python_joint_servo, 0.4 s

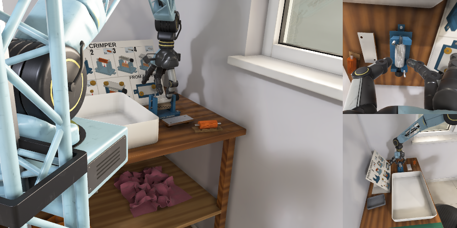R joints -2 51 5 77 -5 52 -44, 858 68 103, -1 0 -100, 61 79 -1, 37, tips 0 -32 175, 30 124 157, 0 28 177, -30 124 157. Torso joints 474. Camera -387 -409 522, 88 31 -36, 35 -94 4
arm.servo_j([-0.030, 0.894, 0.091, 1.352, -0.090, 0.908, -0.770])
arm.gripper.move(0.037)
arm.move_thumb(0.000, -0.032, 0.175)
arm.move_index(0.030, 0.124, 0.157)
arm.move_middle(0.000, 0.028, 0.177)
arm.move_ring(-0.030, 0.124, 0.157)
torso.move(0.474)

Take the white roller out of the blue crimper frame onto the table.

arm.servo_j([-0.030, 0.920, 0.090, 1.357, -0.093, 0.874, -0.768])
arm.gripper.move(0.029)
arm.move_thumb(0.000, -0.028, 0.176)
arm.move_middle(0.000, 0.025, 0.178)
